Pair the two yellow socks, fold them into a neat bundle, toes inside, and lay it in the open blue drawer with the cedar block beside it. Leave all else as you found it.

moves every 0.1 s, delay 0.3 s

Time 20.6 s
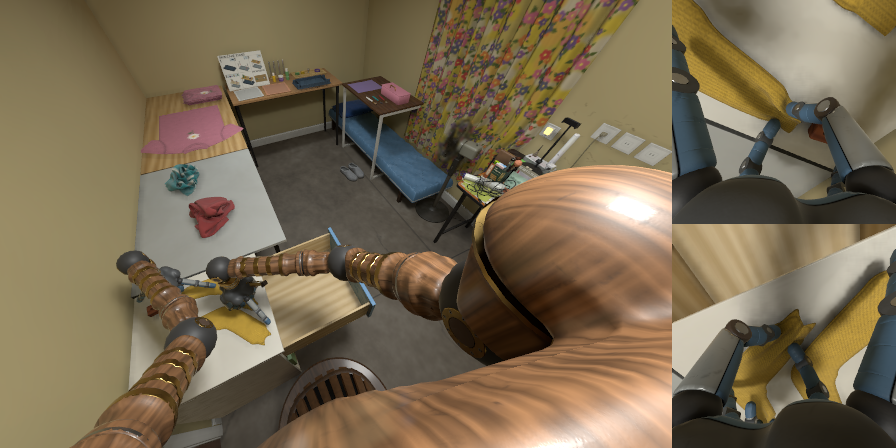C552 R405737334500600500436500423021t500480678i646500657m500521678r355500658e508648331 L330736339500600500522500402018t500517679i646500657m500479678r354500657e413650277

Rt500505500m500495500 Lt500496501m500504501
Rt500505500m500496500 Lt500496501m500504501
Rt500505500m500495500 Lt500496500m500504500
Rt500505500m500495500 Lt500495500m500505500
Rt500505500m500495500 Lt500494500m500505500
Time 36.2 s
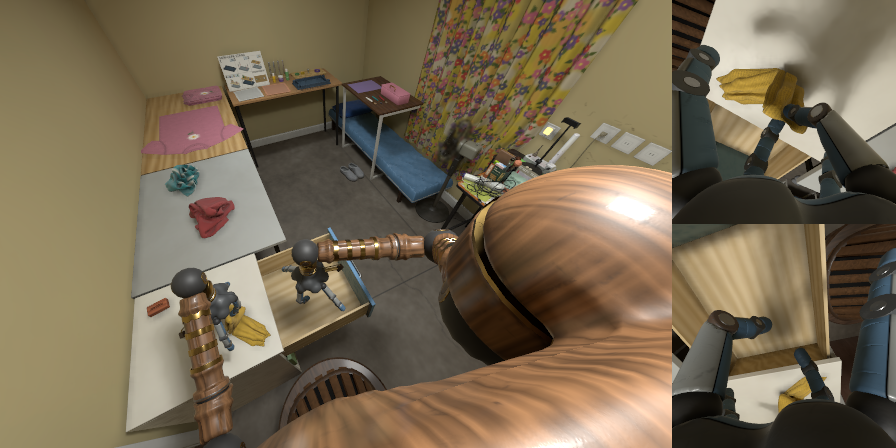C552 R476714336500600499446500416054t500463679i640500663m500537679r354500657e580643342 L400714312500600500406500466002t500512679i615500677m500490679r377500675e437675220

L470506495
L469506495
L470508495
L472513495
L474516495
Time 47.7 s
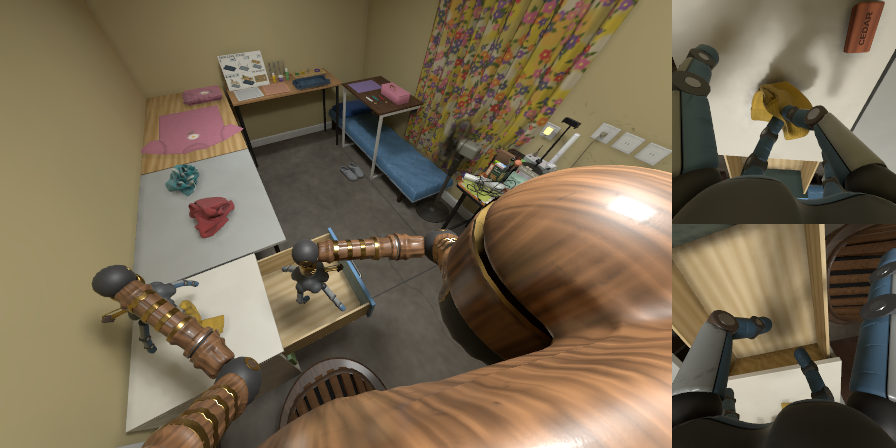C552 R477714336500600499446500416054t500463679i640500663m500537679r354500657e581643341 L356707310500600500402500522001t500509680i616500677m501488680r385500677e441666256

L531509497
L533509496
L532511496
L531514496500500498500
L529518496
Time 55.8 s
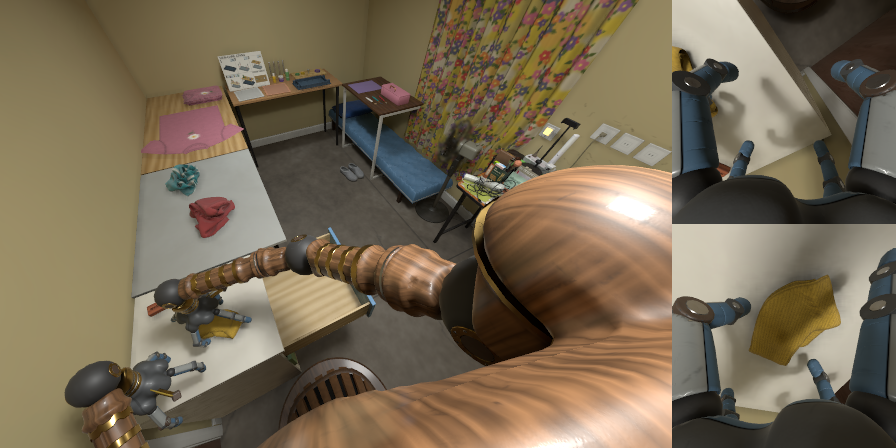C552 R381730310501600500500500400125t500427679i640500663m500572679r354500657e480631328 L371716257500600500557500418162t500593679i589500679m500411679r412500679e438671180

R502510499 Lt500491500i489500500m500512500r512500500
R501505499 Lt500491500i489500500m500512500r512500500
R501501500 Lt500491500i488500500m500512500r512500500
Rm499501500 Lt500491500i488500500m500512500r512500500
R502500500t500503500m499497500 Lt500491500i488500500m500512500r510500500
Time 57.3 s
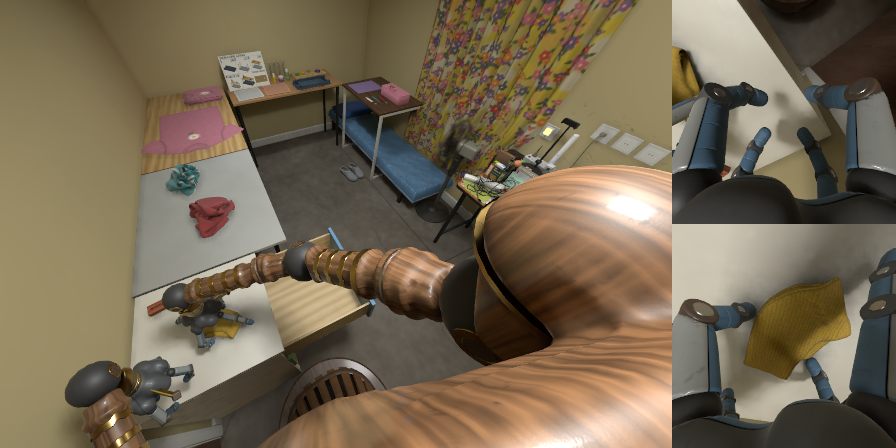C552 R381737311500600500500500400111t500436679i640500663m500566679r354500657e479633324 L371716257500600500557500418079t500553677i545500677m500455676r454500676e438671180

Rt500506500m500495500
Rt500506500m500495500
Rt500506500m500495500
Rt500506500m500495500
Rt500506500m500495500
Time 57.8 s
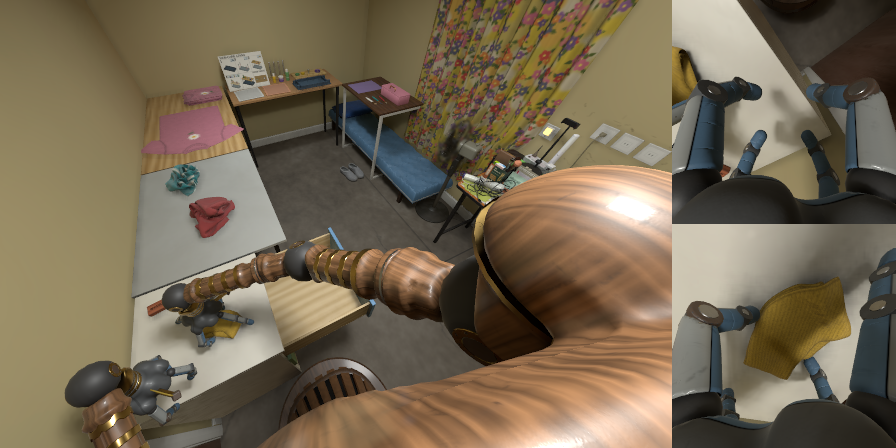C552 R381737311500600500500500400099t500443679i640500663m500561679r354500657e479633324 L371716257500600500557500418091t500555679i555500679m500445679r445500679e438671180

Rt500506500m500495500
Rt500506500m500495500
Rt500506500m500495500
Rt500506500m500495500
Rt500506500m500495500
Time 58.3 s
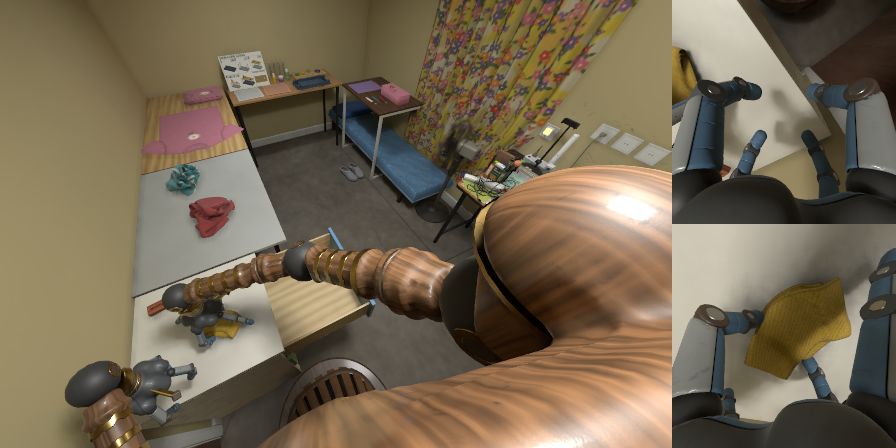C552 R381737311500600500500500400086t500450679i640500663m500556679r354500657e479633324 L371716257500600500557500418091t500555679i555500679m500445679r445500679e438671180

Rt500506500m500495500
Rt500506499m500495500
Rt500507499m500495500
Rt500506500m500495500
Rt500505500m500495500
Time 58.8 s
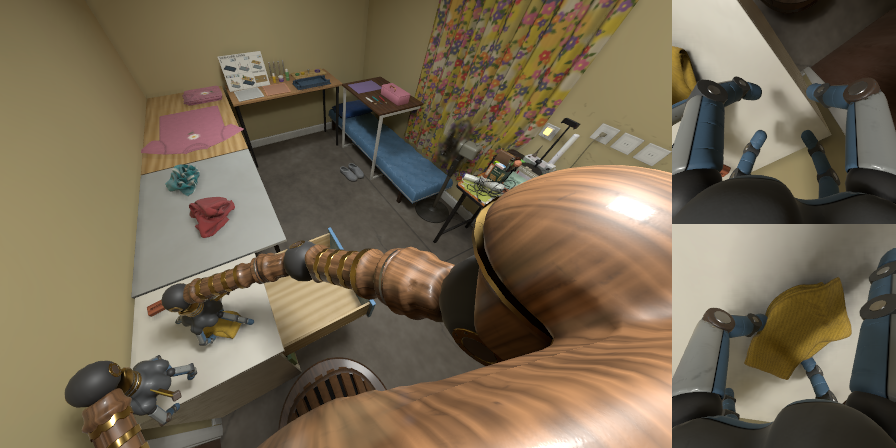C552 R381737311500600500500500400072t500458679i640500663m500550679r354500657e479633324 L371716257500600500557500418091t500555679i555500679m500445679r445500679e438671180

Rt500505500m500495500
Rt500505500m500495500
Rt500505500m500495500
Rt500505500m500495500
Rt500505500m500495500
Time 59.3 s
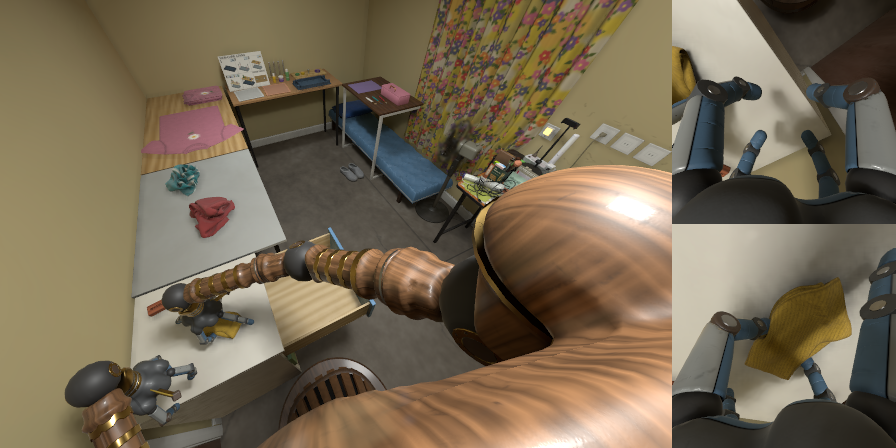C552 R381737311500600500500500400058t500466679i640500663m500544679r354500657e479633324 L371716257500600500557500418091t500555679i555500679m500445679r445500679e438671180

Rt500505500m500495500
Rt500506500m500495500
Rt500506500m500494500
Rt500506500m500494500
Rt500506500m500494500
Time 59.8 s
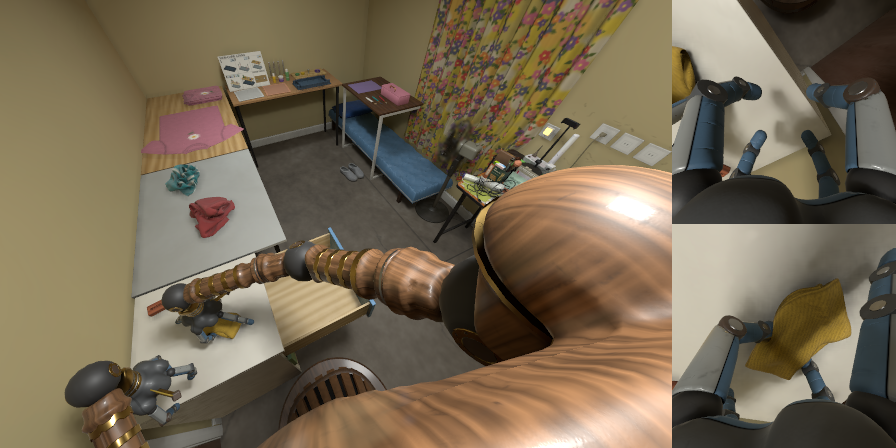C552 R381737311500600500500500400045t500473679i640500663m500537679r354500657e479633324 L371716257500600500557500418091t500555679i555500679m500445679r445500679e438671180

Rt500506500m500494500
Rt500506500m500494500
Rt500506499m500494499
Rt500506499m500493499
Rt500506499m500494499
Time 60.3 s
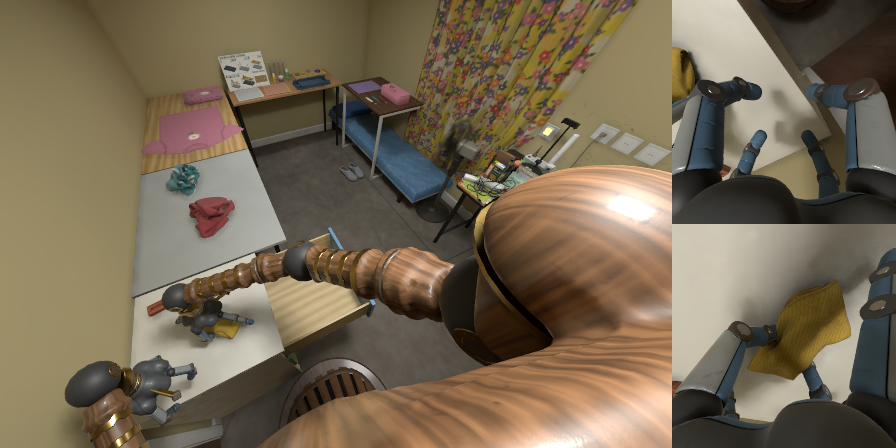C552 R381737311500600500500500400031t500481679i640500663m500531679r354500657e479633324 L371716257500600500557500418091t500555679i555500679m500445679r445500679e438671180

Rt500505500m500494500
Rt500505500m500495500
Rt500505500m500494500
Rt500506499m500493499
Rt500507500m500492499
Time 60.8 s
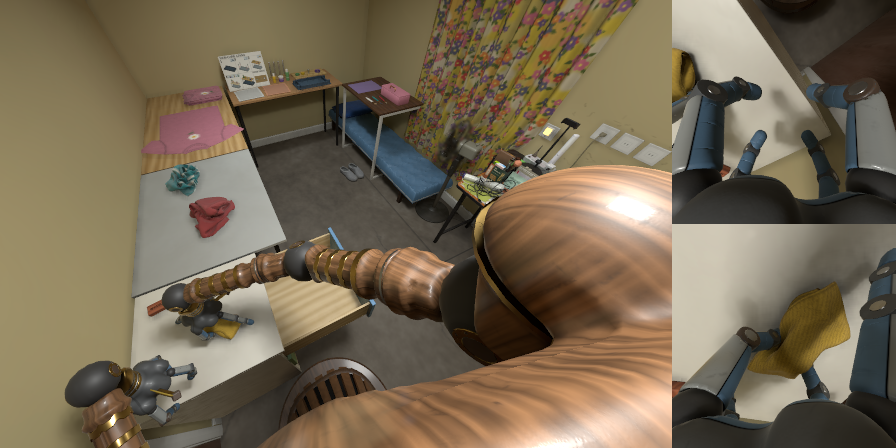C552 R381737311500600500500500400016t500489679i640500663m500524679r354500657e479633324 L371716257500600500557500418091t500555679i555500679m500445679r445500679e438671180

Rm500496498
Rt500516491i504500497m500478488r501500502
Rt500526481i501500500m500461475r504500504
Rt500532474i496500503m500453465r508500506
Rt500530476i492500506r508500506
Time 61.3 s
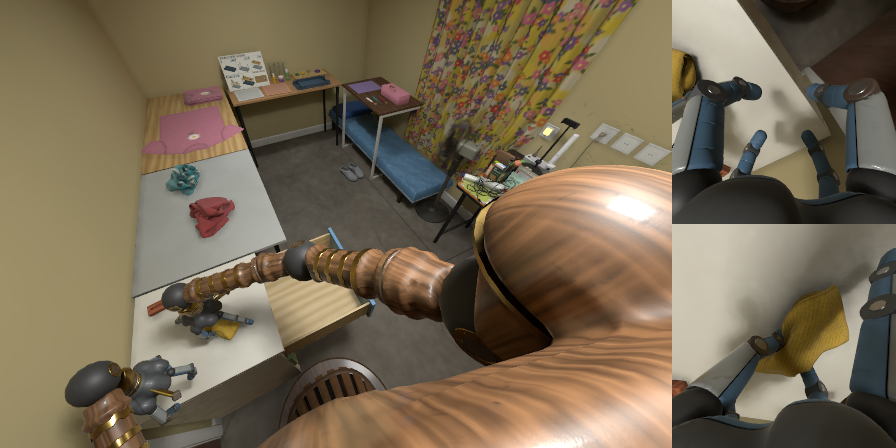C552 R380736311500600499500499400011t500493681i640500663m500524681r354500657e479633324 L371716257500600500557500418091t500555679i555500679m500445679r445500679e438671181

Ri492500506m499455467r508500506
Rt500530477i495500503r508500506
Rr508500505
Ri501500500r508500505
Ri503500498r508500505
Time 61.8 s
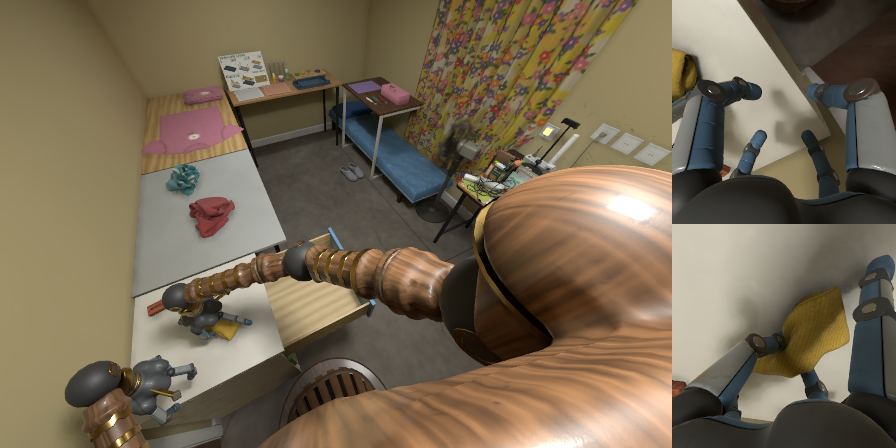C552 R381737310500600499500499400006t500496679i630500670m501521680r364500665e479633324 L371716257500600500557500418091t500555679i555500679m500445679r445500679e438671181

Rr508500505
Ri500500499r508500504
R502499501i498500501r509500504
R502493501i496500502r507500504
R502485500i494500503e499494507
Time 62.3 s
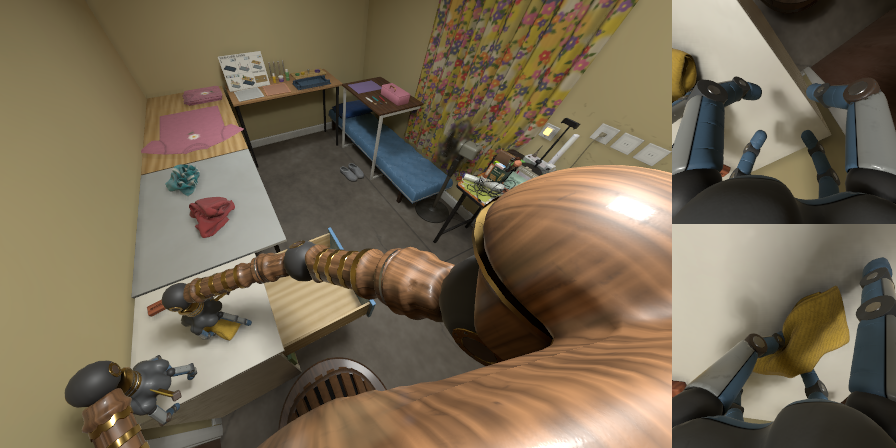C552 R381737310500600499500499400006t500496679i629500671m500521680r375500672e479633324 L371716257500600500557500418091t500555679i555500679m500445679r445500679e438671181

R501478499e500492510
R502472500i495500503e502492511 L501499501
R506465503i495500502e506492515 L497499506
R512463507500499500500e511493520 L491500512
R525474516500496499500 L483501521
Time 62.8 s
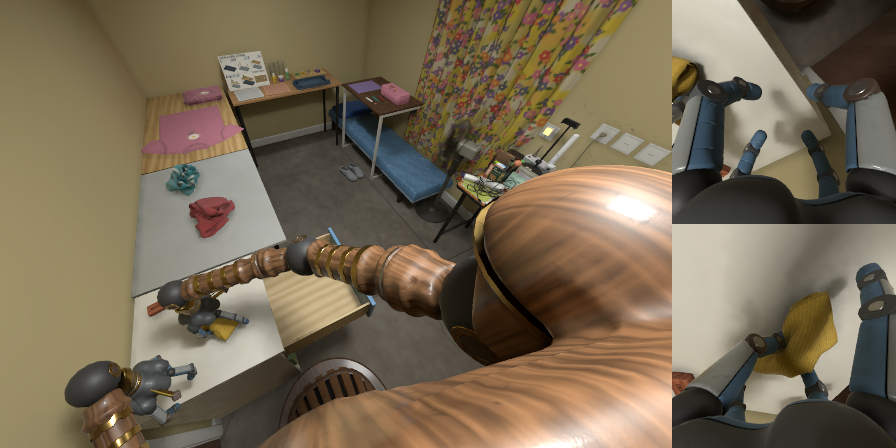C552 R381730310500600500500500400006t500496679i622500674m501521680r384500677e480632327 L371716257500600500557500418091t500555679i555500679m500445679r445500679e438671180

R537485524500493499500i497500501 L477501529
R544494529499493499500 L474502534
R547498530499493499500e544506525 L471502537
R547500530500493499500e544504523 L470501538
R546500530500493499500m500455467e544503520 L470501537
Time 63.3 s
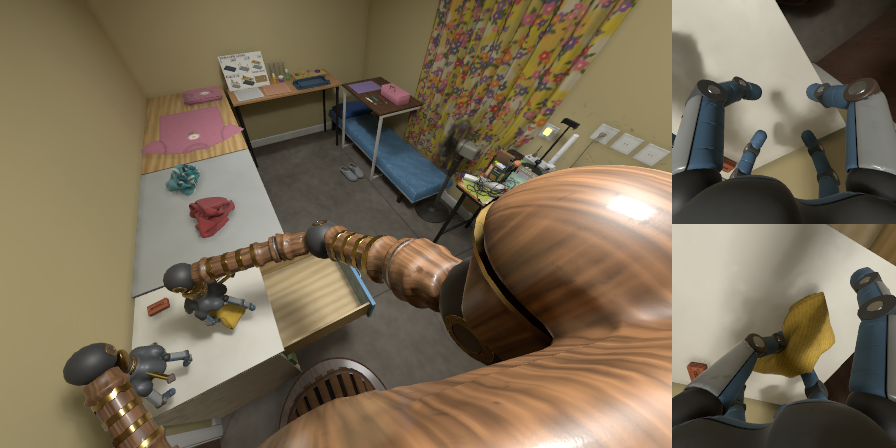C552 R393716319499600500507500400006t500496679i617500676m500521680r384500677e492631340 L362717268501600500557500418091t500555679i555500679m500445679r445500679e435674196

R546500530500492499500e544501517 L469501537
R546499530500493499500e544499516 L469501537
R547500530500493499500e544497514 L469501537
R547500530500493499500e543496513 L469501538
R546499530500493499500 L469501538
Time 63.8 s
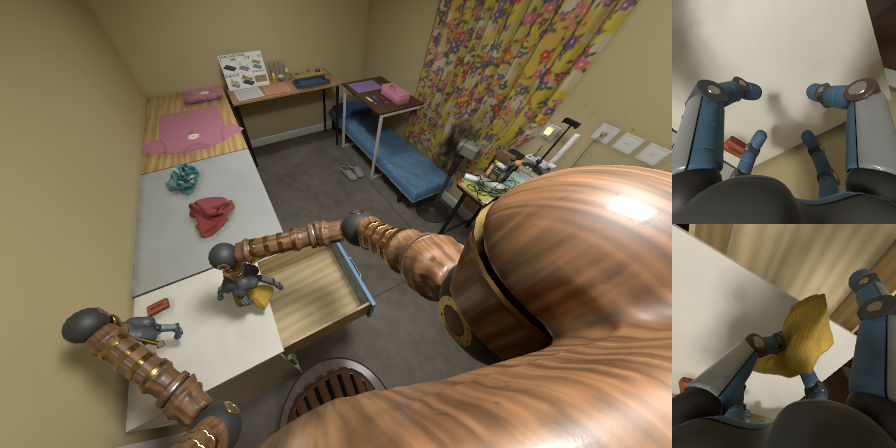C552 R418716335499600500521500402006t500496679i616500677m499521680r384500677e518634352 L344718288502600501557499418091t500555679i555500679m500445679r445500679e432673234

R546500530500493499500 L469501537
R545500530500493499500 L469501537
R545499530500493499500 L470501536
R542499527500494499500 L472500533
R537499524500494499500 L475500528
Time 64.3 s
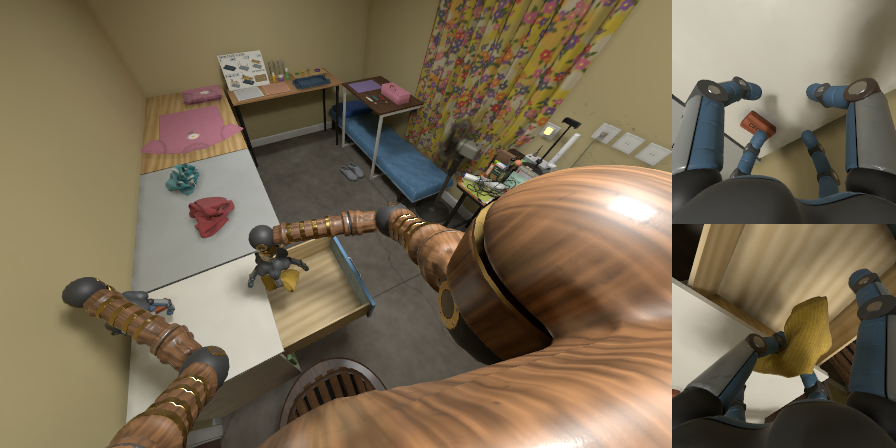C552 R441715350499600500533500405006t500496679i616500677m498521680r384500677e545632358 L328719307502600500557499418091t500555679i555500679m500445679r445500679e421661262

R528499518 L482500520
R518499511500498500500 L489500512
R508499504501498500500 L494500505
R502499500
R500499498500500499500 L500499498
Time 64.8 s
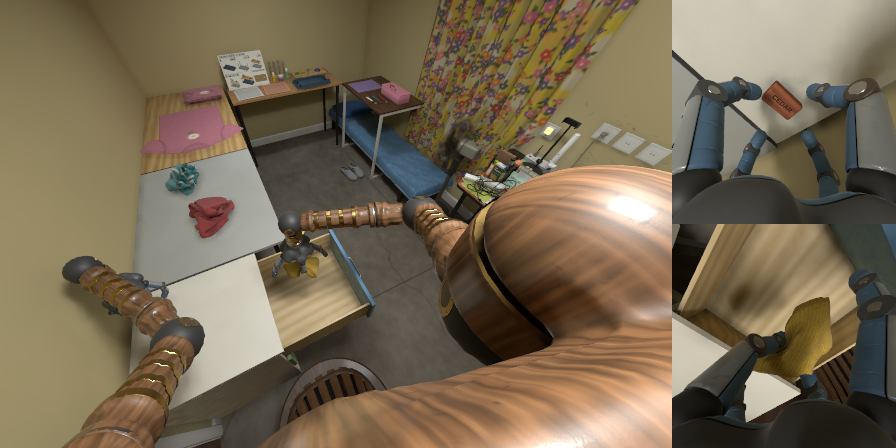C552 R462715365500600499543500410006t500496679i616500677m498521680r384500677e564627360 L314720324501600500557499418091t500555679i555500679m500445679r445500679e406648275

R500499499
hold
hold
hold
hold
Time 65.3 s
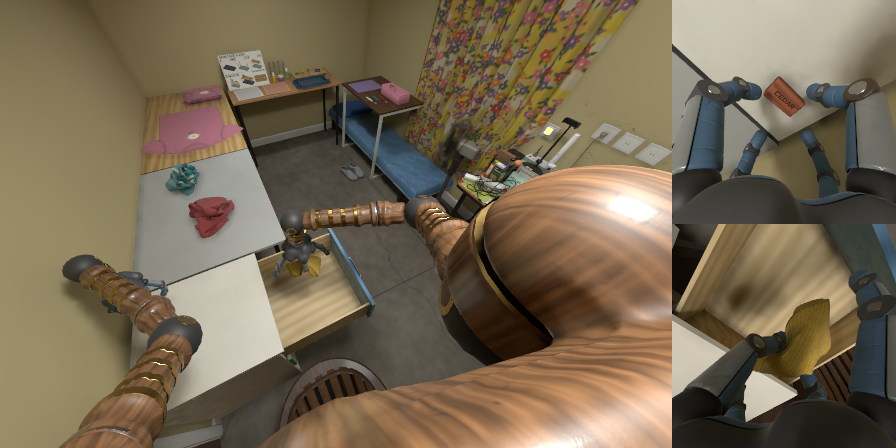C552 R464715366500600500544499410006t500496679i616500677m497521680r384500677e566626360 L312720326500600500557500418091t500555679i555500679m500445679r445500679e405647276

hold
hold
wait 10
R501506499 L500507499
R501515499 L500515499
R500527499 L500519498500499500500
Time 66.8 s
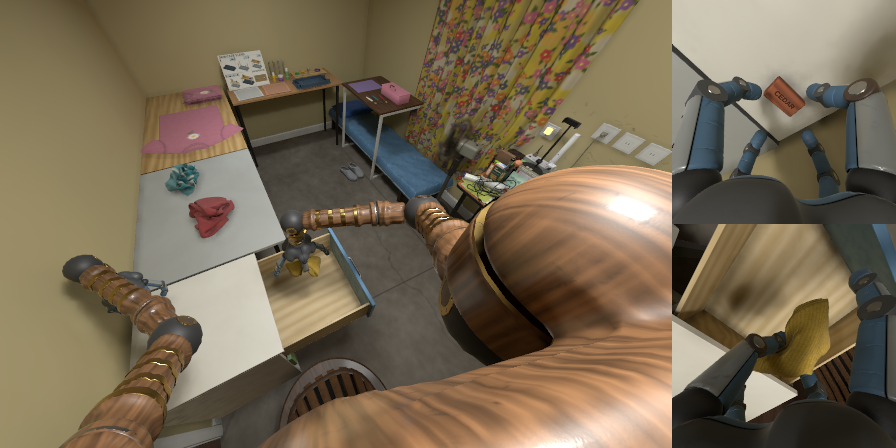C552 R464715366501600500544499410006t500496679i616500677m497521680r384500677e566626360 L312720326500600500557500418091t500555679i555500679m500445679r445500679e405647276

R500535499 L500521499
R500542499501500501500 L500520499
R501546499 L500517499
R501548499 L501514499
R501548499 L501512499t500497500i497500500m500503500r502500500
